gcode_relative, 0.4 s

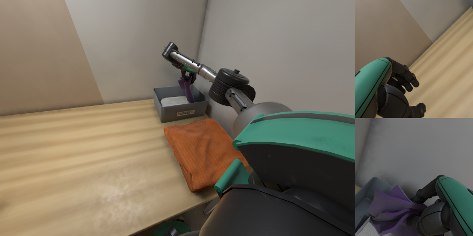R 569 -602 213, 3 -22 -98, -33 -92 19, 4, tips 11 36 124, 22 54 126, 10 57 127, -13 47 121, -27 49 109. L 568 240 181, 29 -24 -93, -70 60 -38, 30, tips 15 -24 124, 21 -70 125, 4 -69 125, -12 -70 122, -28 -71 109. Base. Head -43 36. Camera 118 -60 508, 52 -56 -65, -68 -73 8

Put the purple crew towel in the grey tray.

T1 G91 G1 X8.2 Y18.8 Z-17.2 A0.4 B0.6 C0.1 S0.0
